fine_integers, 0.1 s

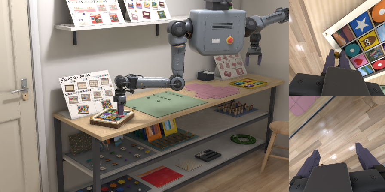R 389 -533 304, 0 0 -100, 0 -100 0, 94. L 98 592 92, 0 0 -100, 99 11 0, 15. Base. Camera -2229 1108 908, 92 -27 -28, -28 -96 1
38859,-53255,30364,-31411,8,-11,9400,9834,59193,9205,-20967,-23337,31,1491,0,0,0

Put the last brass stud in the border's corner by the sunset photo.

38861,-53269,30369,-31420,9,-1,9400,6543,61866,9181,-20935,-23310,40,0,0,0,0
